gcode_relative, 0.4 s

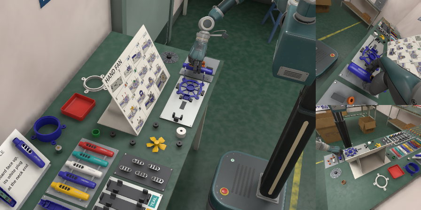R 421 -163 796, -1 1 -100, 1 100 0, 24, tips 15 27 124, 24 66 125, 7 66 125, -10 43 56, -22 42 51. Base. Camera 195 1232 1963, 20 -67 -72, -94 -34 5

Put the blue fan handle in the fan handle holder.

G91 G1 X-0.1 Y0.1 Z-4.6 A0.0 B0.0 C0.3 S8.9
